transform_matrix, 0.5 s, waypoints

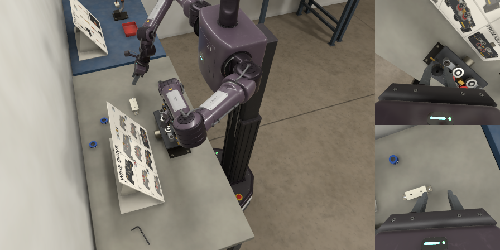R 403 -354 120, 42 -11 -90, -25 -97 0, 51. L 307 95 140, 0 1 -100, 56 -83 -1, 28. Base. Camera 538 904 1224, -21 -60 -77, -94 34 0
right matrix: 0.869 -0.253 0.425 0.403 -0.227 -0.968 -0.111 -0.354 0.439 0.000 -0.898 0.120; gripper: 0.051
left matrix: 0.828 0.561 0.000 0.307 0.561 -0.828 0.009 0.095 0.005 -0.007 -1.000 0.140; gripper: 0.028
base: 0.000 0.000 0.000

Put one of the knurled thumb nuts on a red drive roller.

right matrix: 0.869 -0.252 0.425 0.403 -0.227 -0.968 -0.110 -0.354 0.439 -0.001 -0.898 0.120
left matrix: 0.592 0.806 -0.007 0.288 0.806 -0.592 0.009 -0.022 0.003 -0.011 -1.000 0.139; gripper: 0.000
